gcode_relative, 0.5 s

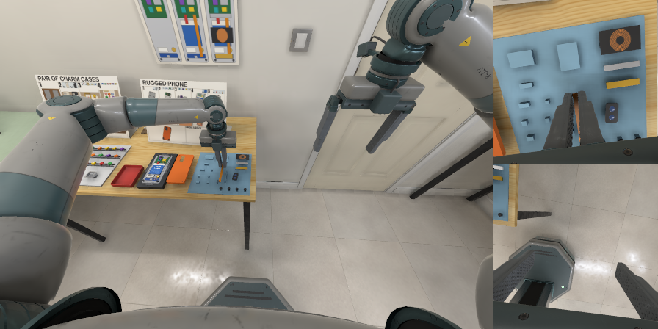R 467 -236 1088, 0 0 -100, 0 -100 0, 128. L 604 131 845, 0 1 -100, 0 -100 -1, 9. Base. Camera 135 3 1379, 66 3 -75, 5 -100 0

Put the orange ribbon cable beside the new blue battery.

T1 G91 G1 X0.0 Y0.4 Z0.1
T2 G91 G1 X3.3 Y109.1 Z20.6 A0.0 B0.0 C0.0 S9.0
